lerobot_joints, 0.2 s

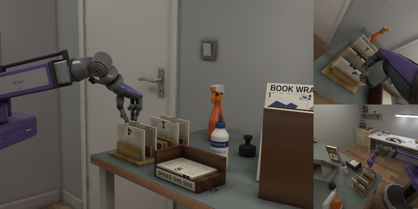R joints 4 103 38 32 -80 -65, 620 66 157, 12 -3 -99, 49 87 3, 17, tips 15 32 122, 23 63 123, 7 63 123, -8 31 78, -18 32 70. Torso joints 655. Base. Camera 1195 -1304 487, -32 93 -19, 94 33 1
{"j1.pos": 3.6, "j2.pos": 103.4, "j3.pos": 38.0, "j4.pos": 31.9, "j5.pos": -80.0, "j6.pos": -65.5, "grip.pos": 18, "thumb_x.pos": 14.9, "thumb_y.pos": 31.6, "thumb_z.pos": 121.6, "index_x.pos": 23.4, "index_y.pos": 63.5, "index_z.pos": 122.7, "middle_x.pos": 6.7, "middle_y.pos": 63.3, "middle_z.pos": 122.7, "ring_x.pos": -8.5, "ring_y.pos": 31.1, "ring_z.pos": 78.1, "little_x.pos": -18.4, "little_y.pos": 32.0, "little_z.pos": 70.0, "t1.pos": 654.6, "forward.pos": 0.0, "left.pos": 0.0, "turn_left.pos": 0.0}

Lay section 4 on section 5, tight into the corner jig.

{"j1.pos": 2.8, "j2.pos": 103.7, "j3.pos": 40.1, "j4.pos": 30.6, "j5.pos": -81.1, "j6.pos": -64.7, "grip.pos": 18, "thumb_x.pos": 14.8, "thumb_y.pos": 31.6, "thumb_z.pos": 121.6, "index_x.pos": 23.9, "index_y.pos": 64.0, "index_z.pos": 123.0, "middle_x.pos": 6.7, "middle_y.pos": 63.3, "middle_z.pos": 122.7, "ring_x.pos": -8.7, "ring_y.pos": 31.2, "ring_z.pos": 77.4, "little_x.pos": -18.1, "little_y.pos": 31.9, "little_z.pos": 70.1, "t1.pos": 654.6, "forward.pos": 0.1, "left.pos": -0.1, "turn_left.pos": 0.0}
